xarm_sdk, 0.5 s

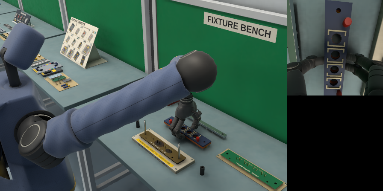R 716 -169 14, 0 0 -100, -99 -13 0, 48, tips 0 -36 161, 15 34 162, -15 34 162. Base. Camera -38 -1177 927, 41 77 -49, 87 -50 -5
arm.set_servo_cartesian([716.3, -169.5, 14.3, -179.7, 0.0, -82.7])
arm.set_gripper_position(267)
arm.move_thumb(0.0, -36.1, 160.7)
arm.move_index(15.2, 34.2, 161.9)
arm.move_middle(-15.2, 34.2, 161.8)
base.move(0.0, 0.0, 0.0)

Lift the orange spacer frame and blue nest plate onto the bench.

arm.set_servo_cartesian([715.7, -169.9, 11.4, -179.7, 0.0, -82.7])
arm.set_gripper_position(186)
arm.move_thumb(0.0, -20.0, 155.5)
arm.move_index(15.2, 20.7, 157.3)
arm.move_middle(-15.2, 20.7, 157.2)
